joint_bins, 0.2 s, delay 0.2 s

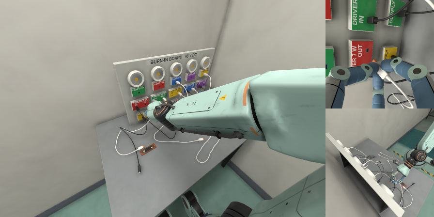R joints -3 -16 133 -121 12 -34, 484 -16 975, 83 -12 -55, -47 40 -79, 8, tips 0 -10 144, 13 3 145, -11 4 145. Torso joints 87. Base. Head -31 39. Camera 74 165 1344, 66 -41 -63, -52 -85 0

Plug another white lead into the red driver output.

139 139 109 96 98 124 0 128 128 128 128 128 128 128 128 128 128 128 128 128 128 128
